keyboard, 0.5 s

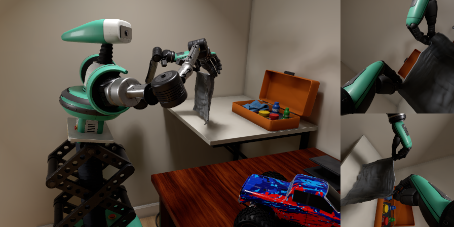R 203 233 1310, 54 82 20, 0 -24 97, 0, tips 16 47 124, 21 60 125, 4 47 126, -12 47 122, -27 49 109. L 143 232 1480, 66 71 24, -75 65 14, 0, tips 14 -39 126, 21 -51 126, 4 -52 126, -13 -47 122, -27 -49 109. Base. Camera 498, 0 31 95, 100 -1 0

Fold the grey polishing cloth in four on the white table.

R> f3 s1 k1 q1 l1 L> f4 w1
